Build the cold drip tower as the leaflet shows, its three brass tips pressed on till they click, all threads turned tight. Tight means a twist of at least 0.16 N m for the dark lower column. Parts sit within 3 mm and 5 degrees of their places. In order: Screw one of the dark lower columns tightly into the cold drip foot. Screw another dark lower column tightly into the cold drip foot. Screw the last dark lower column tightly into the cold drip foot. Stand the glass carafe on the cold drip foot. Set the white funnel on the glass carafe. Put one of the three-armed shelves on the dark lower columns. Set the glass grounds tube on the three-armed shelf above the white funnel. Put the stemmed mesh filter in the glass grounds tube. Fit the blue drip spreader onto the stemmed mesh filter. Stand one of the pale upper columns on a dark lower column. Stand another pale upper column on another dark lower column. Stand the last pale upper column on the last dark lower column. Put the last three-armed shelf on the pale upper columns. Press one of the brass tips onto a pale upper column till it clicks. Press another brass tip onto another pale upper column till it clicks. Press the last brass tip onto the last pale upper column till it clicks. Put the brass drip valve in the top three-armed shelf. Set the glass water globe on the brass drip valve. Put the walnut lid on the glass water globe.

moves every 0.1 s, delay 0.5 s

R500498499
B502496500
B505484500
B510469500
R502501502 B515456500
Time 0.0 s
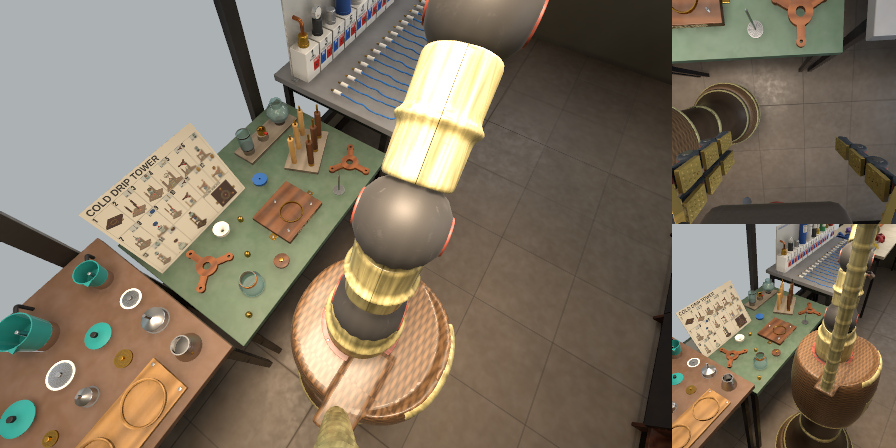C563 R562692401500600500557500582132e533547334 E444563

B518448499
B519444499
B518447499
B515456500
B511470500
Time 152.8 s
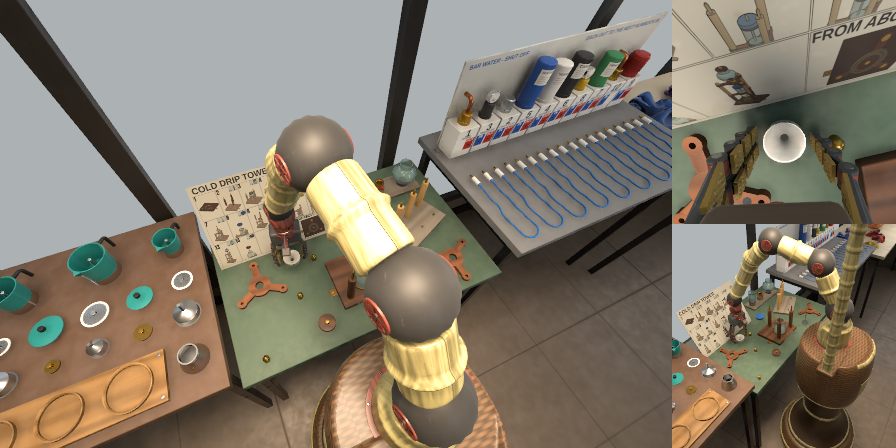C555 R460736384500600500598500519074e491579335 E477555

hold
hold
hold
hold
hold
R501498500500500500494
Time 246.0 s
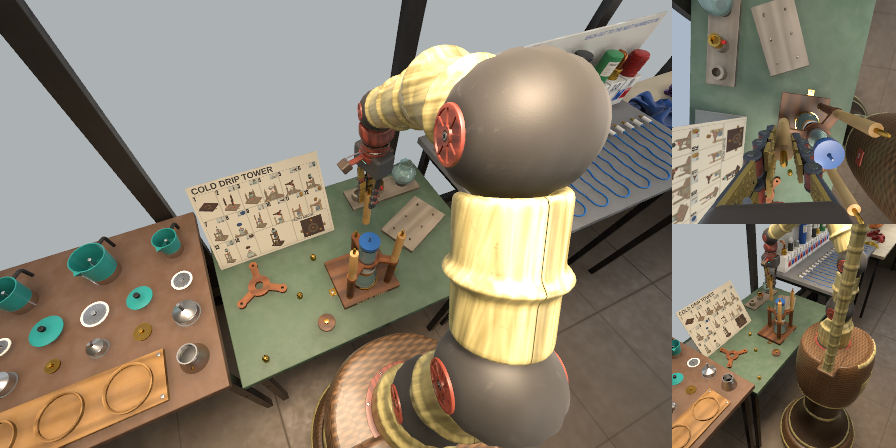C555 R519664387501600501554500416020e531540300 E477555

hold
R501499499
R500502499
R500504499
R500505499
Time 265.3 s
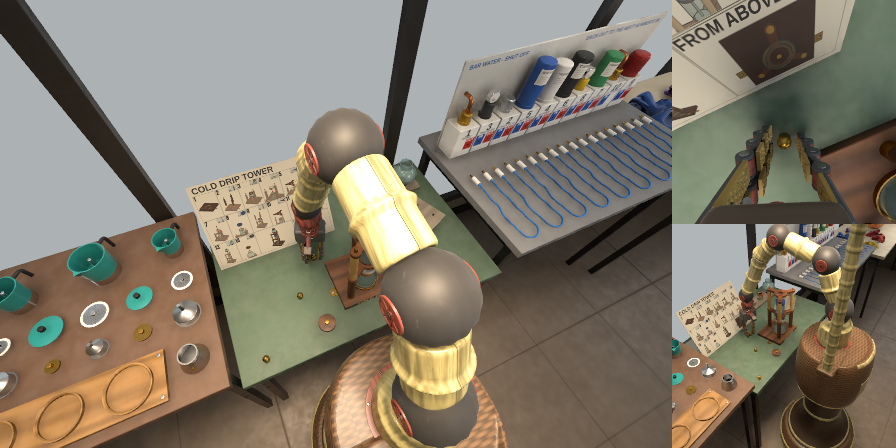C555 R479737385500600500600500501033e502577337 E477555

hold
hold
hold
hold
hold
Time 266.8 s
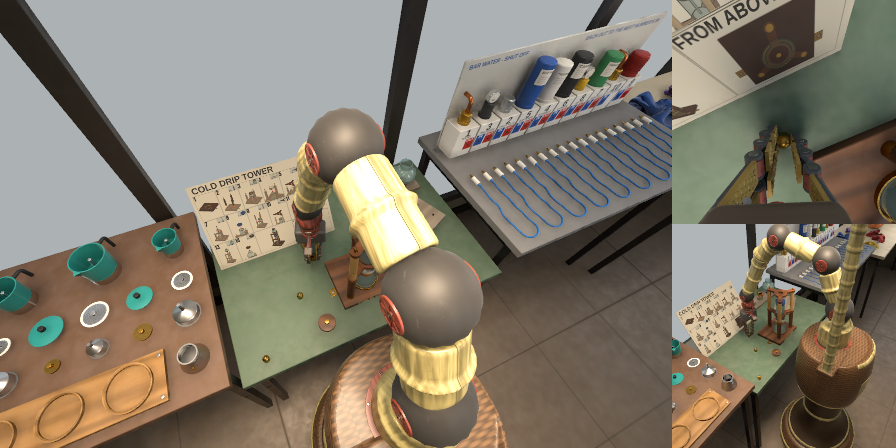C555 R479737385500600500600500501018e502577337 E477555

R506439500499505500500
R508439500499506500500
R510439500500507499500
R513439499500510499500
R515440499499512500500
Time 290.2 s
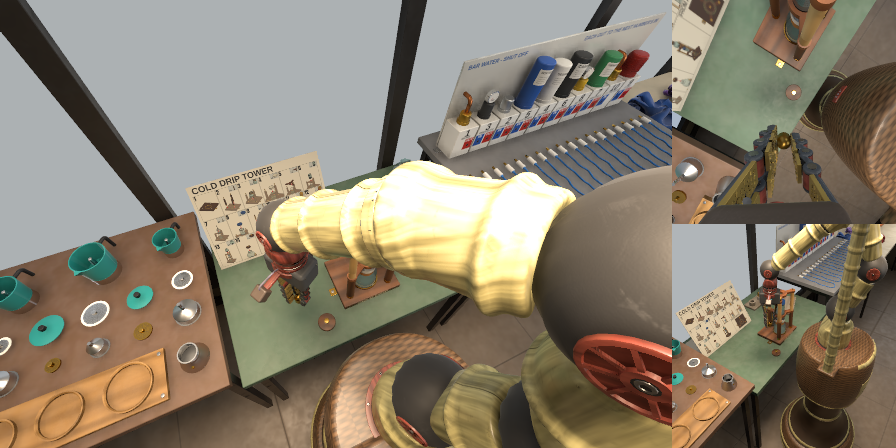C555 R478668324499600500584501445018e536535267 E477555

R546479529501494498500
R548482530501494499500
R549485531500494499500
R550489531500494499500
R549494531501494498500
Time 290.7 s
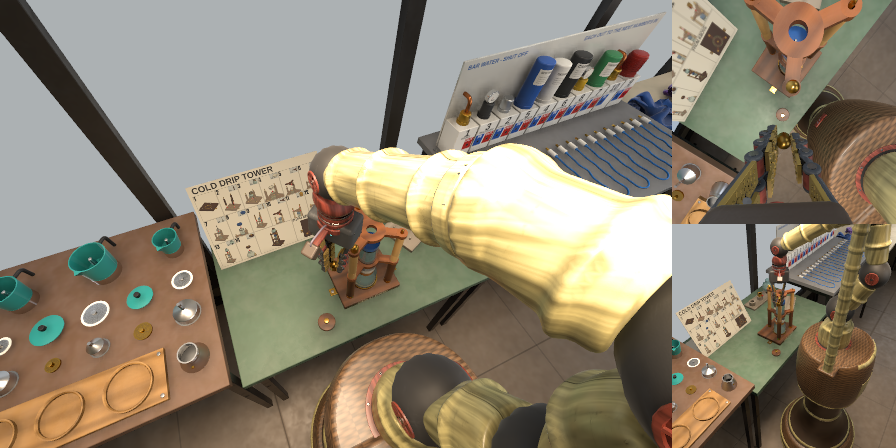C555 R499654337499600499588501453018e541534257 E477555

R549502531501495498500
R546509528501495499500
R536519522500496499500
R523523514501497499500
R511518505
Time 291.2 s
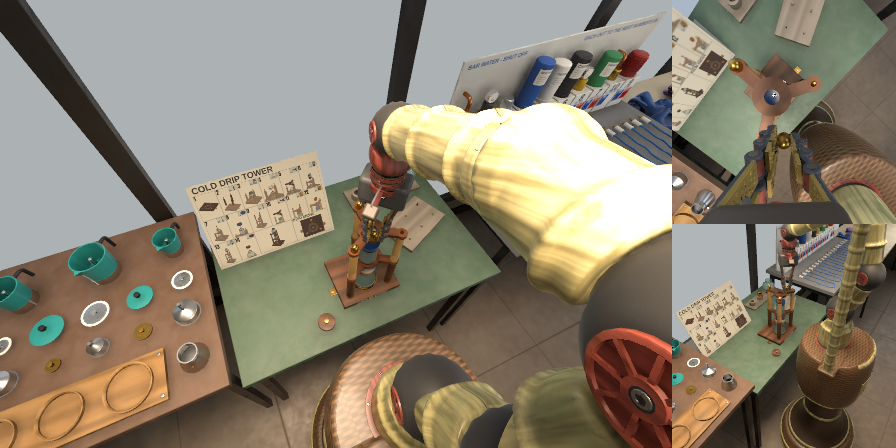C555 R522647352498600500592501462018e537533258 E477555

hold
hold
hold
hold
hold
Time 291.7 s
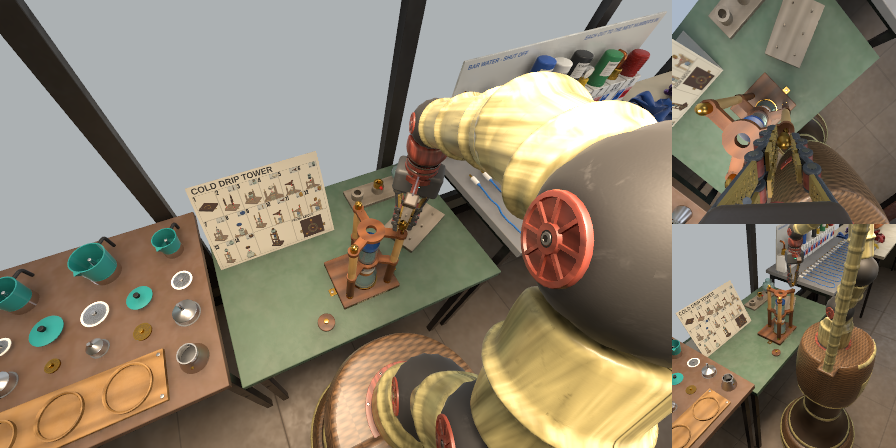C555 R539655362499600500595501468018e535533271 E477555

R501500500
R502501499
R502503499
R502504499
R501505499
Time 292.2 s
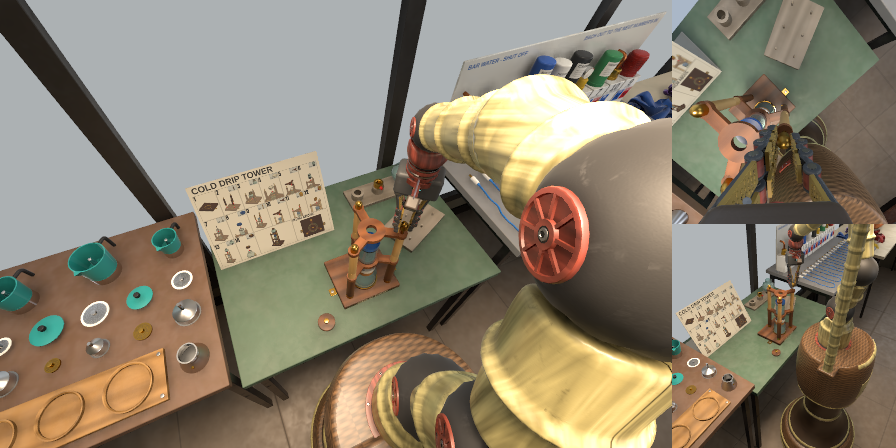C555 R540655363500600501595500468018e535534272 E477555

R501505499
R500505499
R501504499
R501505499
hold
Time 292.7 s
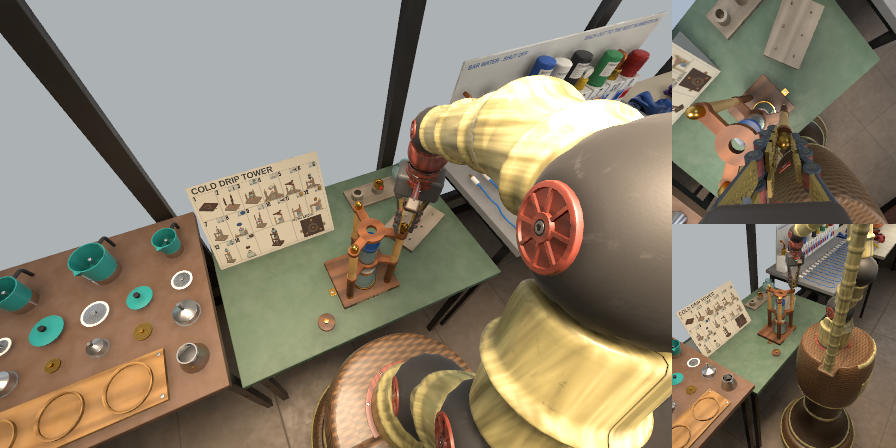C555 R540657363500600500595500468018e536534273 E477555

R501499499
hold
hold
hold
hold
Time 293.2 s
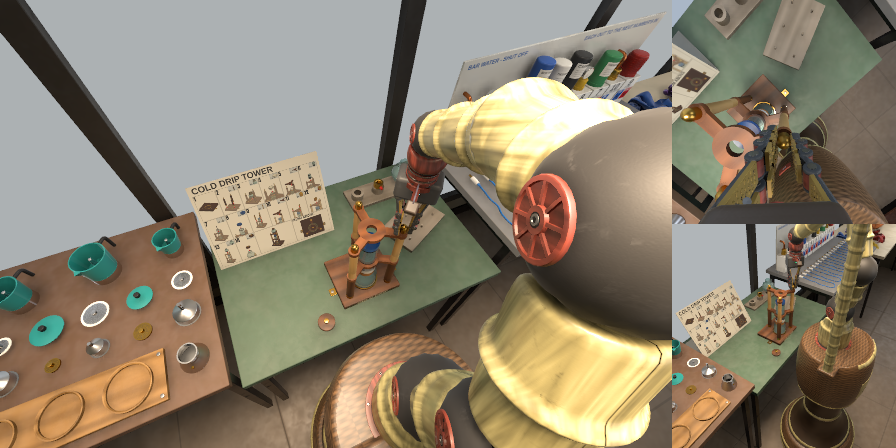C555 R541659363500600501595501468018e536534275 E477555

hold
R500502498500507500500
R500504498500515500500
R500506497500520500500
R500508497499520500500
R501508498499520500500
R501507498499520500500
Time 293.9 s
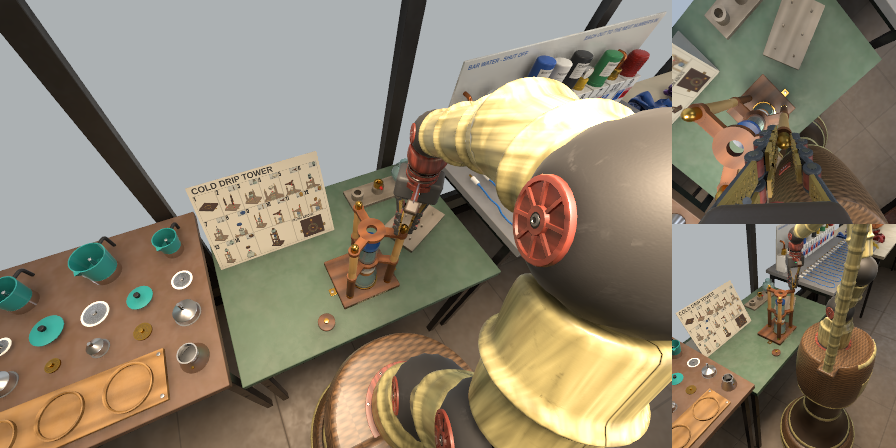C555 R541659363500600501595500468018e536534275 E477555

R501506498500521500500
R500506497500519500500
R500506497500513500500
R501505498
hold
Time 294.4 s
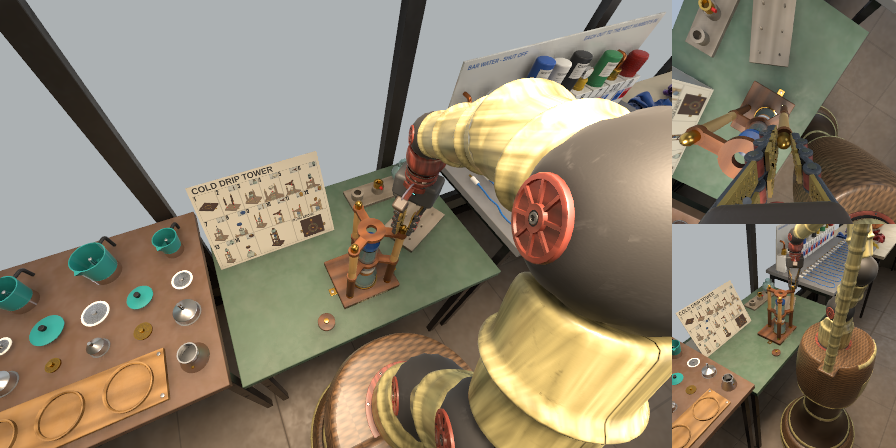C555 R540660363500600501581500442018e536534276 E477555

hold
hold
R501501498499500500510
R501499499
hold
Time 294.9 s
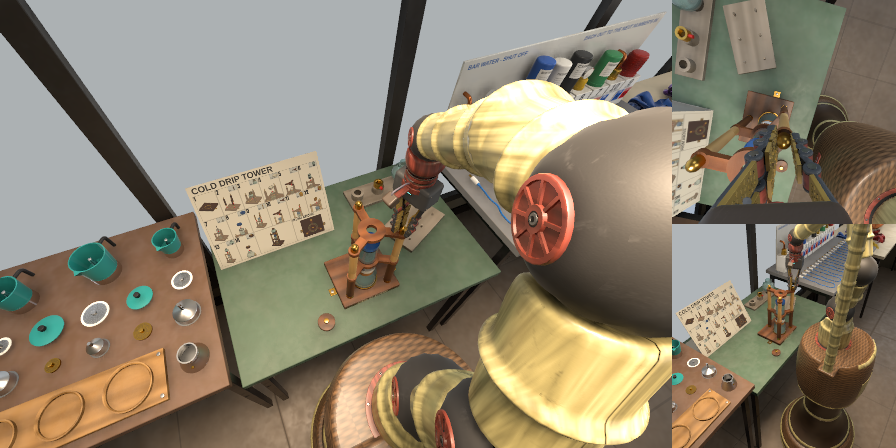C555 R540660363500600501564501423018e536534275 E477555

hold
hold
hold
hold
hold
hold
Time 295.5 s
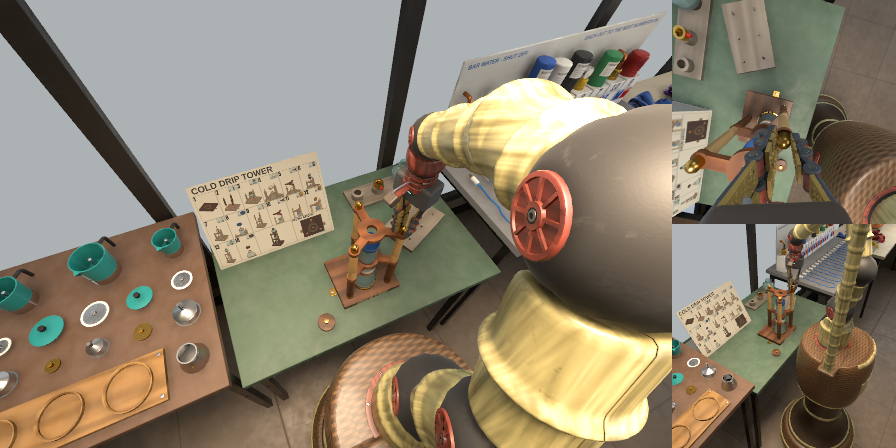C555 R540660363500600500564500423018e536534275 E477555

hold
R500498499
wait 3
R500486499500500500526
R500475502500499500500
R500472516501495500500
R500483532500491500500
R500499547500488500500
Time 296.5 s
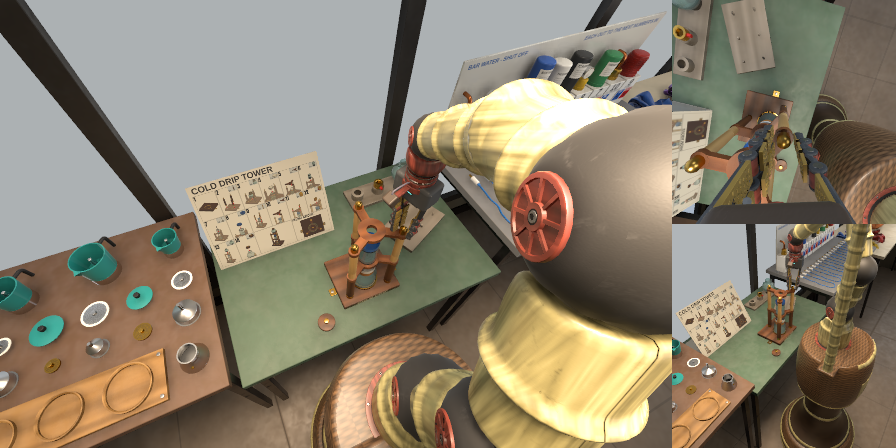C555 R540660363500600500564500423028e536534275 E477555

R501515552499487500500
R501524551500487500500
R501527548501487500500
R501528546501487500500
R500529545501487500500
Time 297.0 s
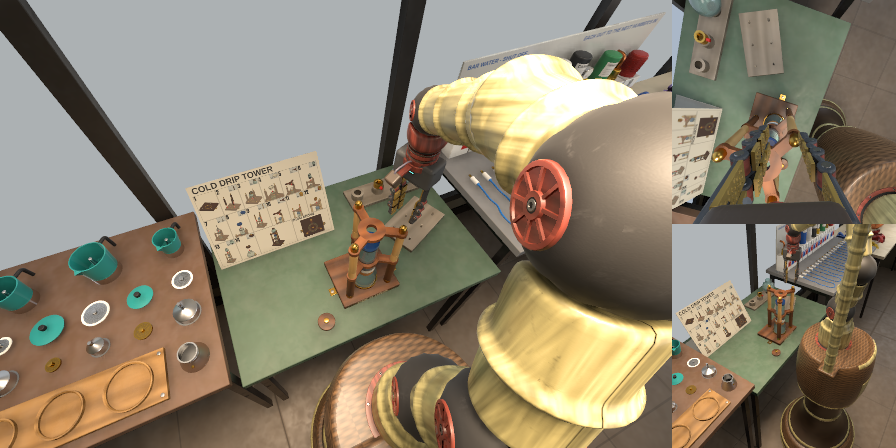C555 R540651372500600501570500429045e536534278 E477555

R500531546501488500500
R500532546502488500500
R500532546502487501500
R500532545502487501500
R500533544501488500500
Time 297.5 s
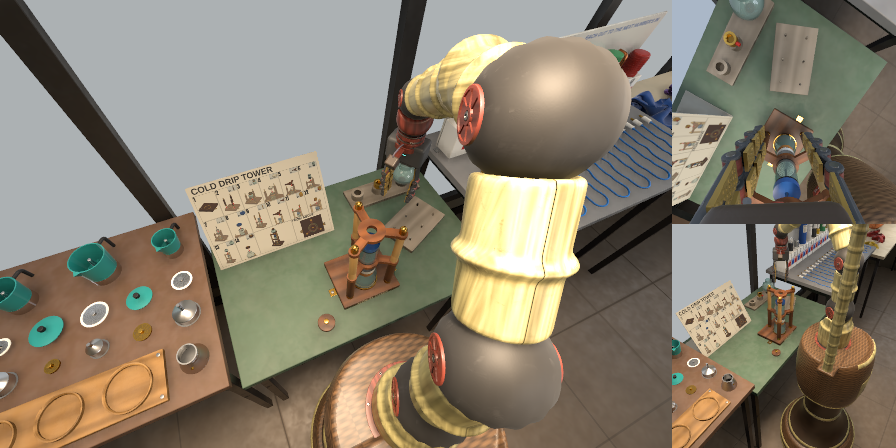C555 R541664397500600499584499446054e537540304 E477555

R500534544501488500500
R500534544501488500500
R500534544502488500500
R500534544502489500500
R500535543502489500500
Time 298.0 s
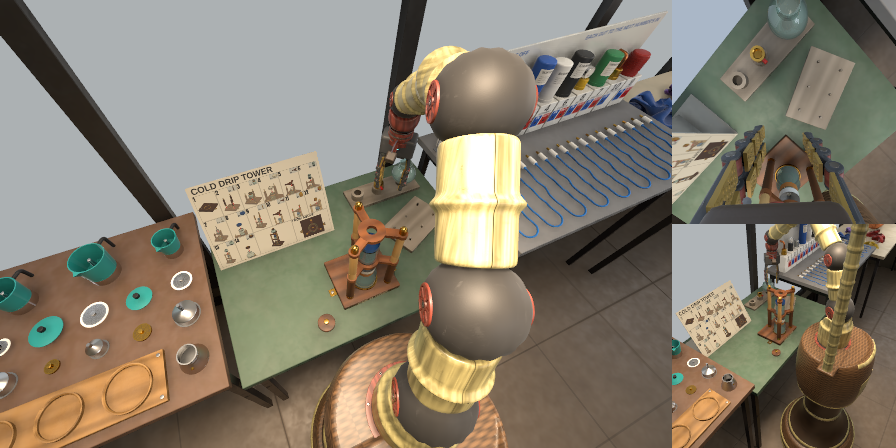C555 R541681420500600499594500466054e538554329 E477555

R500536542502488500500
R499536540502489500500
R499532534501491500500
R500527525501493500500
R500515513502496500500
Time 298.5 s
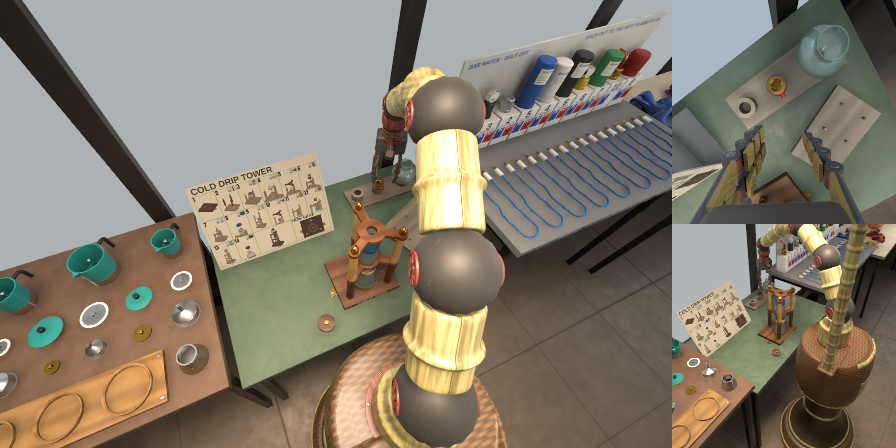C555 R541699442500600499599500486054e538574350 E477555

R500504503
hold
hold
hold
hold
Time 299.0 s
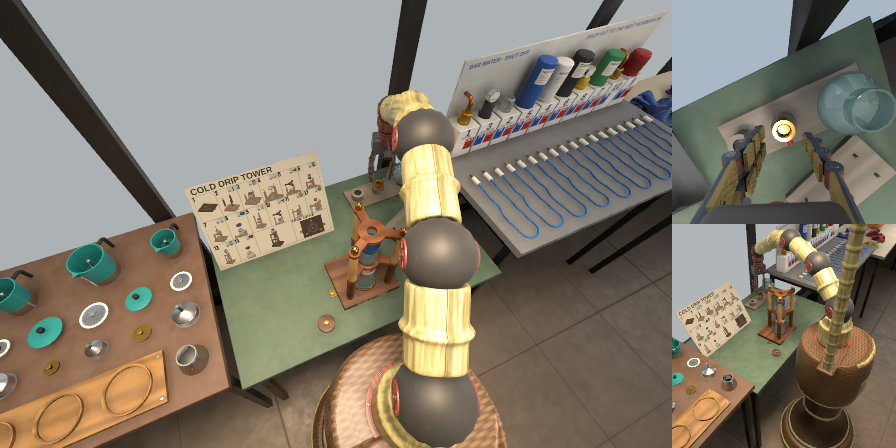C555 R541716459500600498600500502054e538597365 E477555

hold
R499498499
hold
hold
R499508498
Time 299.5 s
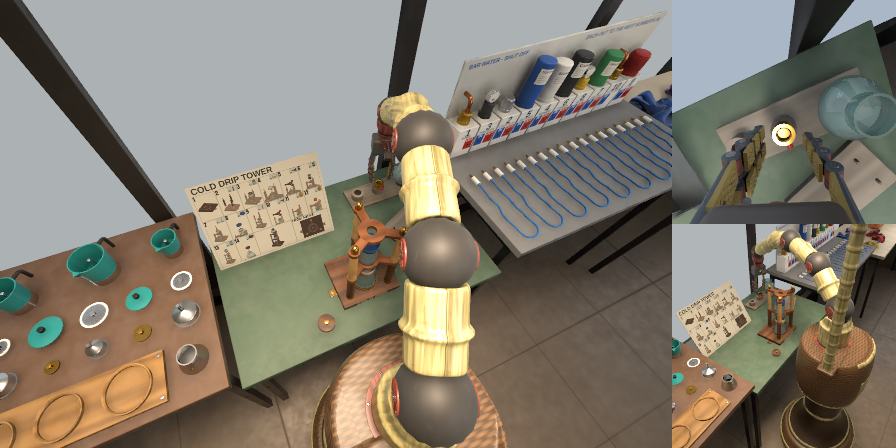C555 R541716460500600500600500502054e538599366 E477555

R499517497
R499523496
R499519498
R500511498
R500503498
hold
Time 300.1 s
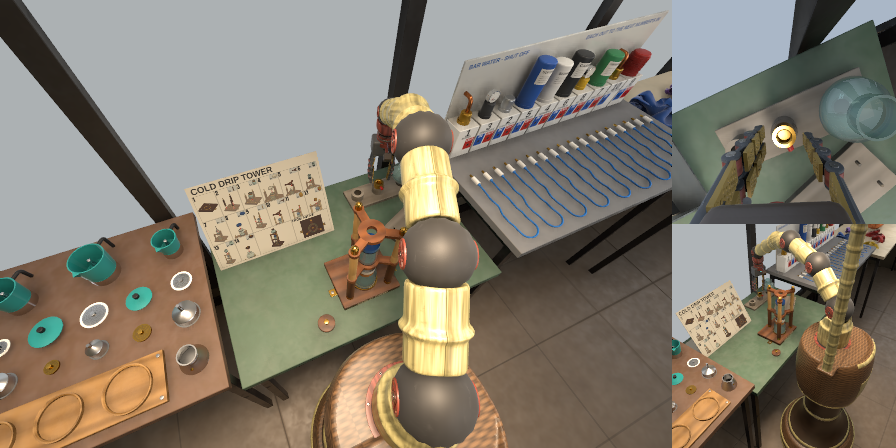C555 R541719460500600500600500502054e538599366 E477555

hold
hold
hold
hold
R499497498
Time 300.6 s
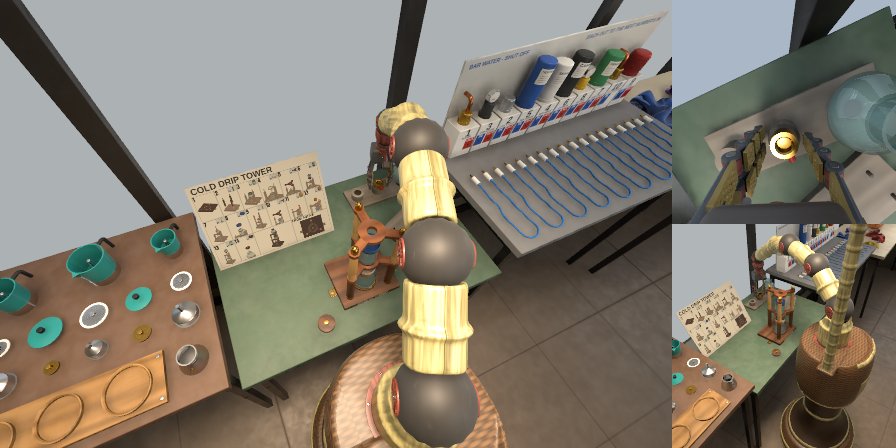C555 R541726460500600500600500502054e538604367 E477555

hold
hold
hold
R500498499500500500477
hold
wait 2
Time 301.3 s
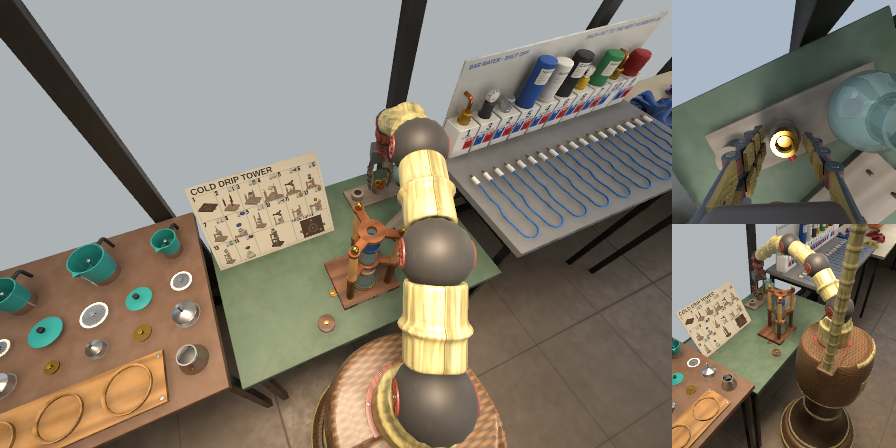C555 R540726459500600500600500502054e538604367 E477555

hold
hold
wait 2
R499498498500500500492
hold
hold
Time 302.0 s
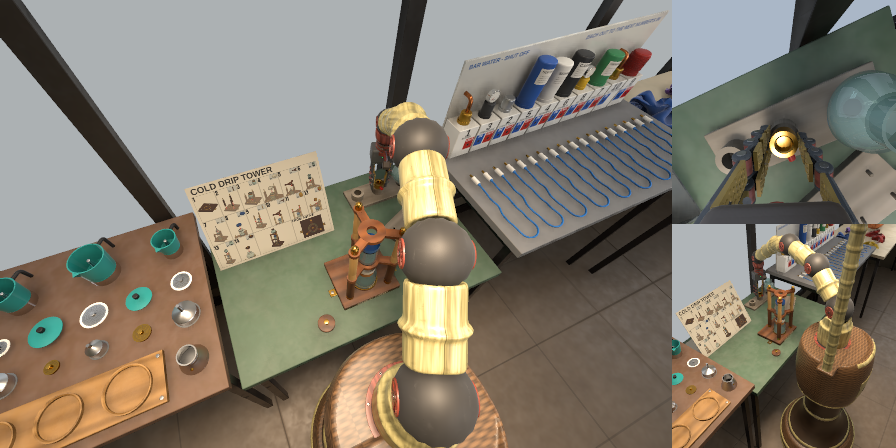C555 R541726460500600500600500502037e538604368 E477555

hold
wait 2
R500489498
R500480498
R499467497
R498461493
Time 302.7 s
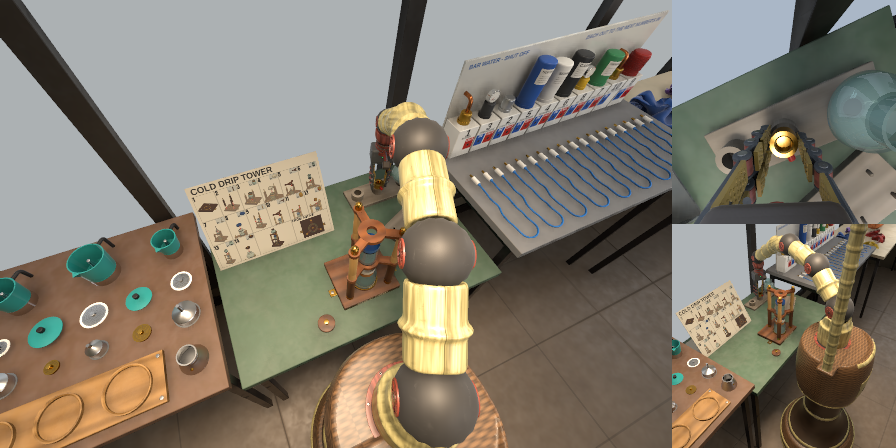C555 R540726459500600500600500502036e538604367 E477555

R497453485
R495449476
R493448468
R492450463
R492453460
R492455459
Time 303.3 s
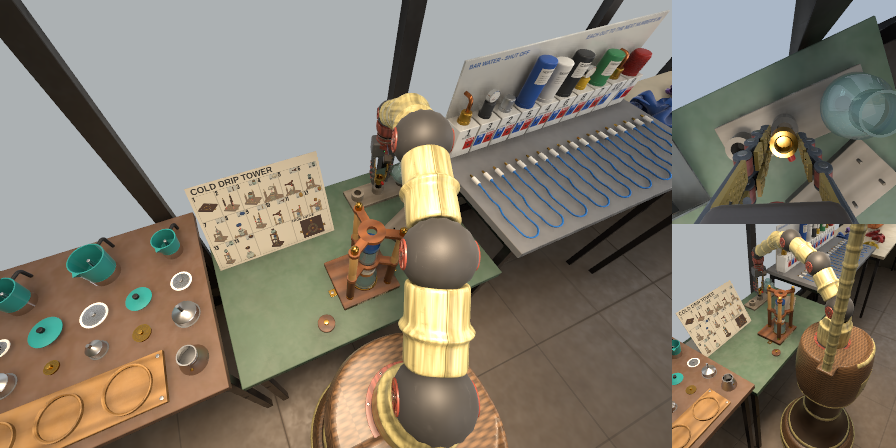C555 R540716458500600500600500502036e538596364 E477555

R492457457
R492458456
R491459455
R490460454
R490462452
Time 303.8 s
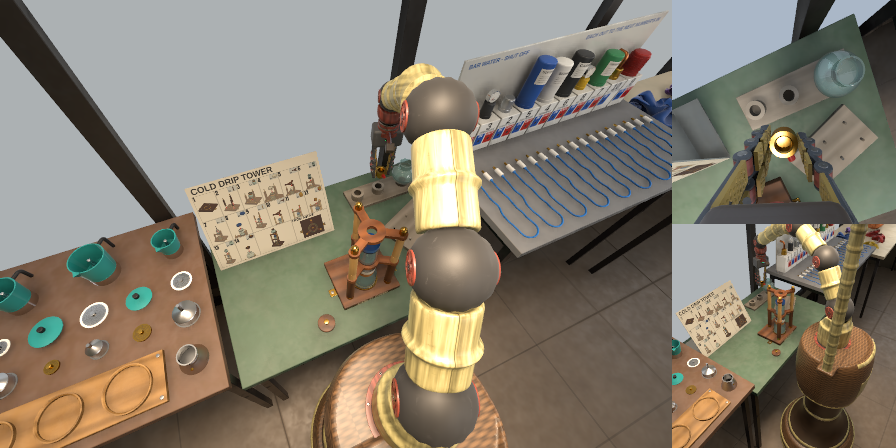C555 R537692443500600501600500502036e536573349 E477555

R490463452499501500500
R491465450
R490466450
R490467449
R490469449
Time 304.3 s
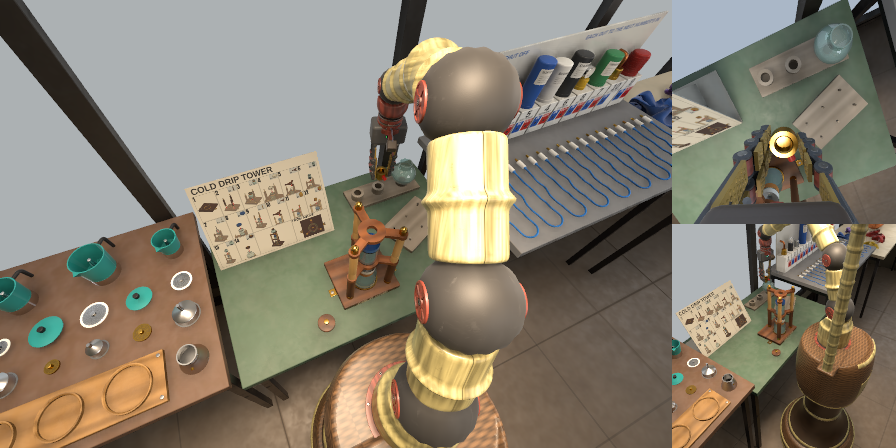C555 R533672422500600501600500502036e534553328 E477555

R490472447
R489476445
R489484444
R490494446
R493510458
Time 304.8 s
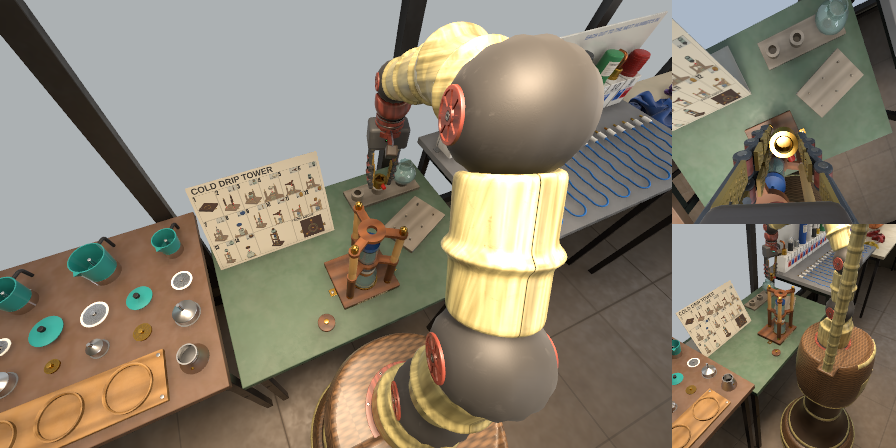C555 R528655398500600501600500502036e533540303 E477555

R496521474
R498518489
hold
R501499499
hold
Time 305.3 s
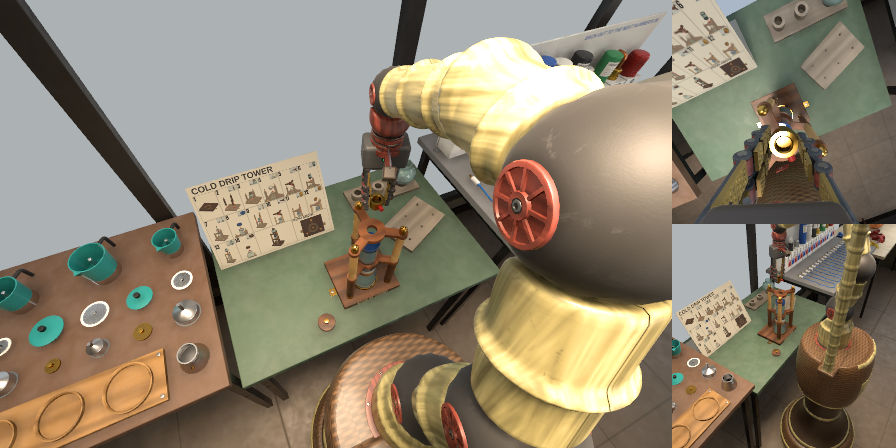C555 R522646372500600501600500502036e534533277 E477555

hold
hold
R501498500
R502499500
R502499500
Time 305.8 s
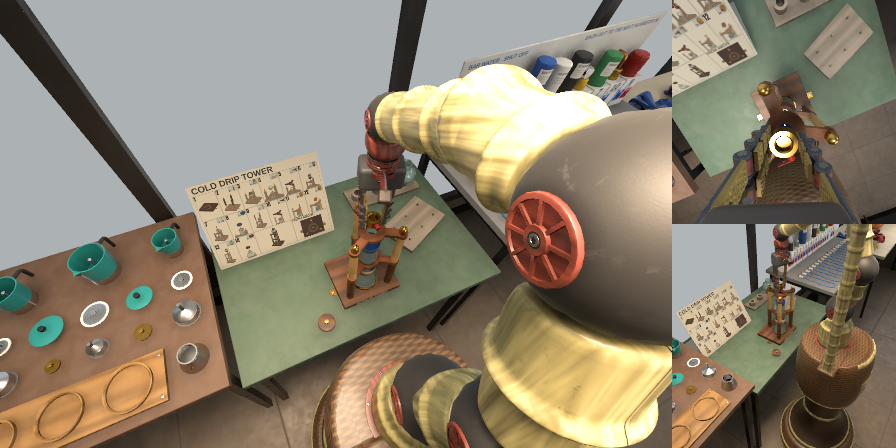C555 R521653365500600500600500502036e534534274 E477555

hold
hold
R501498499
R501500499
R501502499
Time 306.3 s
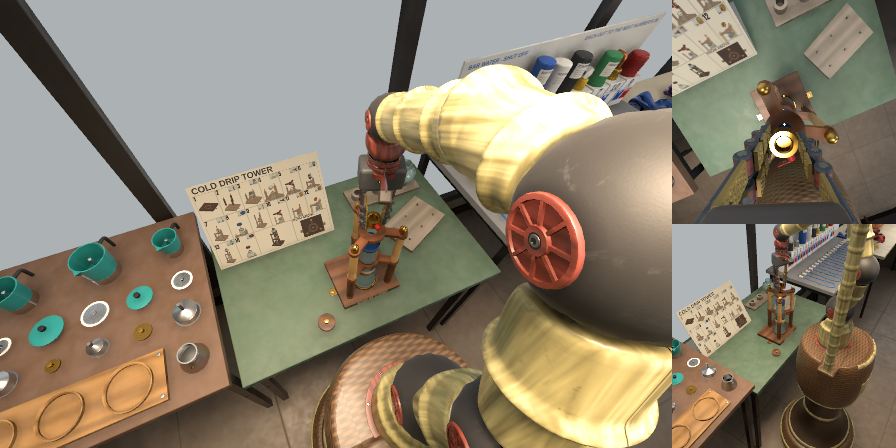C555 R521653365500600500600500502036e534534274 E477555

R501504499
R501504499
R501504499
R501503499
R501503499
R501503499
R500503499
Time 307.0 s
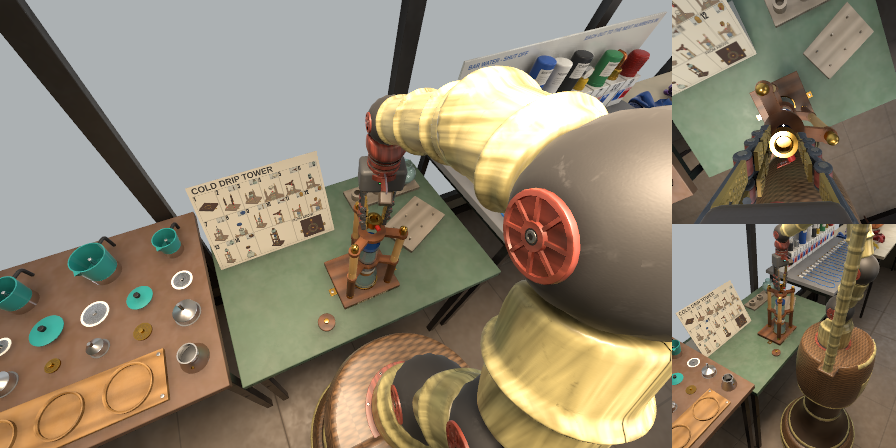C555 R521654365500600500600500502036e534534275 E477555

R500503499
R501503499
R501504499
R501504499
R501504499
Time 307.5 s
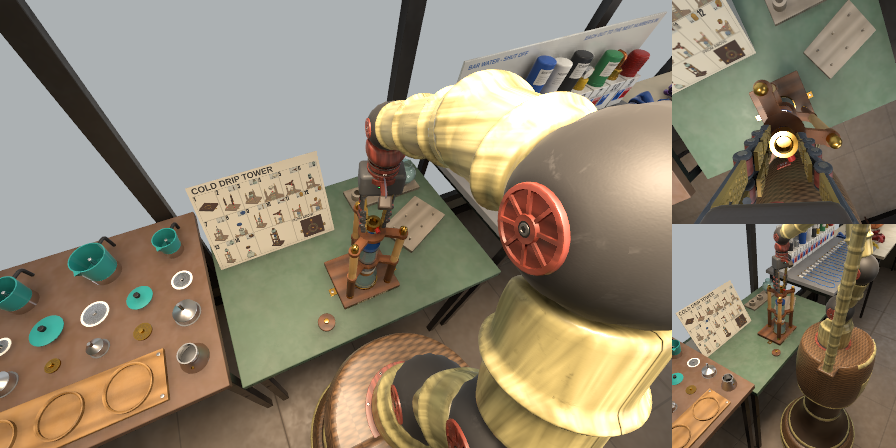C555 R521657365500600500600500502036e534534276 E477555

R501503499500499500500
R501503499
R501502499
R501498499
hold
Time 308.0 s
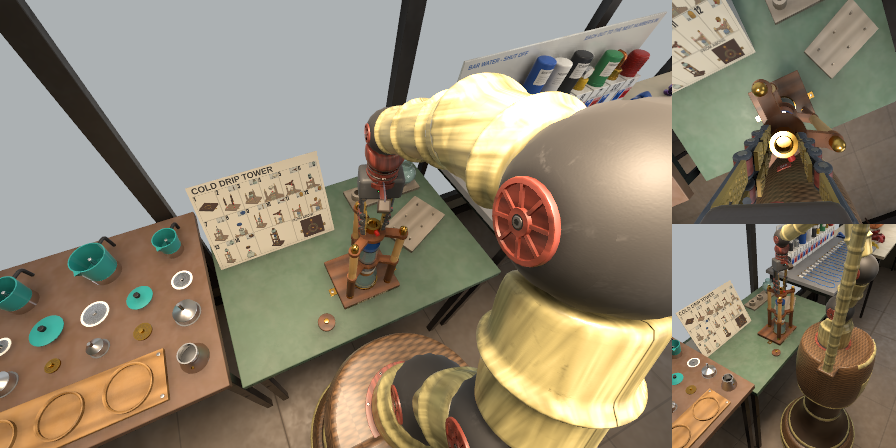C555 R521660365500600500600500502036e534535277 E477555

hold
hold
hold
hold
R501499499500500500514
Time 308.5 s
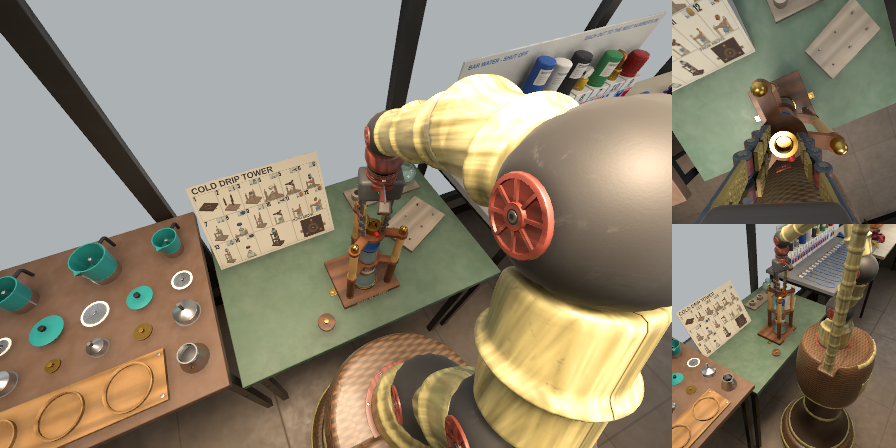C555 R521661365500600500600500502036e534535278 E477555

hold
hold
R500499500
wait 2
R501498499
hold
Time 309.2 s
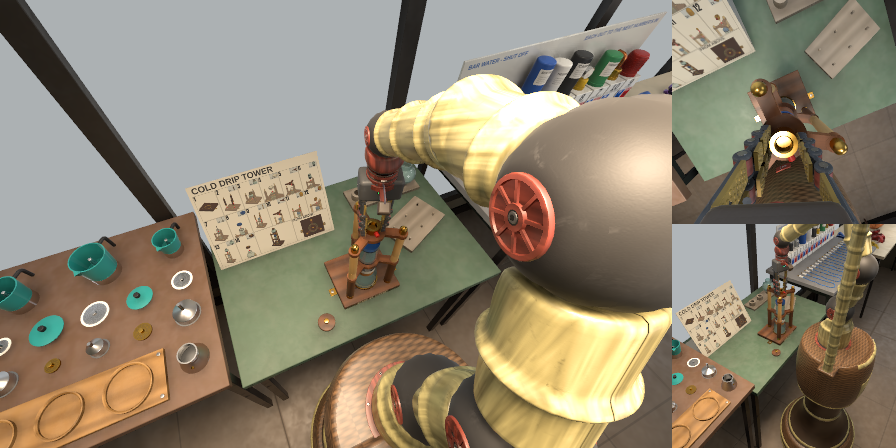C555 R521661365500600500600500502038e534535278 E477555

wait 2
R501487499500500500518
R502475502
R507467514
R513470527
R518484541
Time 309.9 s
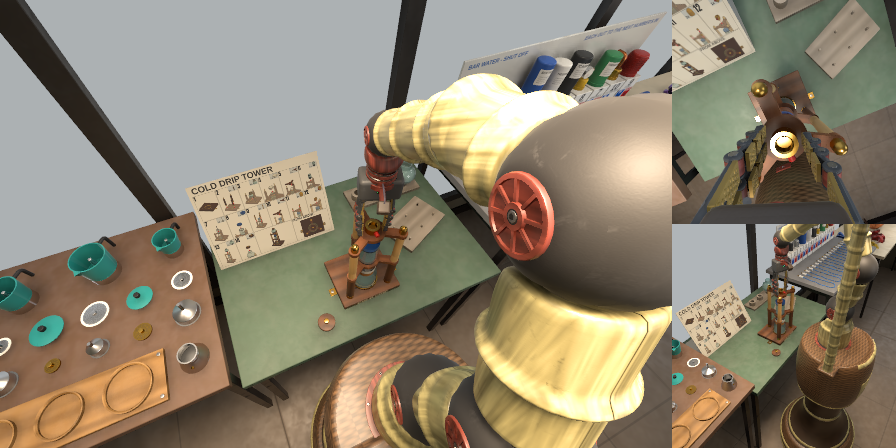C555 R521661365500600500600500502050e534535278 E477555

R521499549
R522511551
R522515549
R522518547
R521519546
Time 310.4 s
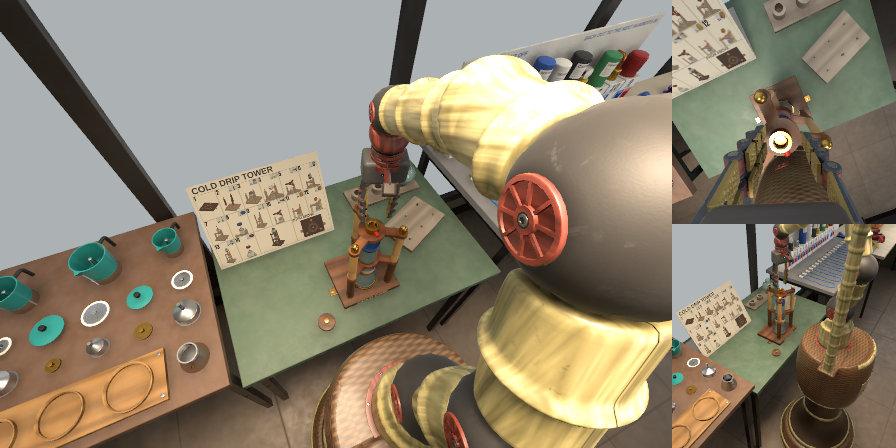C555 R523650371500600500600500503050e534534279 E477555

R521521547
R520522547
R520523547
R520524546
R520525545
